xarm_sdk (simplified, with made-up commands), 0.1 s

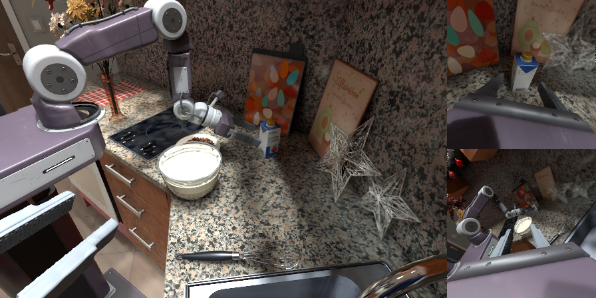R 445 9 343, -30 91 -29, 91 18 -38, 46. L 328 626 89, 68 57 -46, 64 -77 0, 88. Camera 665 -47 550, -47 67 -57, 83 56 -2
right.set_servo_cartesian([445.1, 9.0, 342.8, -127.1, -61.6, 51.8])
right.set_gripper_position(354)
left.set_servo_cartesian([328.1, 626.3, 88.5, 179.9, -62.5, 40.0])
left.set_gripper_position(680)

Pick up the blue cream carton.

right.set_servo_cartesian([445.0, 9.2, 342.7, -127.1, -61.6, 51.9])
left.set_servo_cartesian([328.7, 627.1, 87.9, 180.0, -62.5, 39.9])
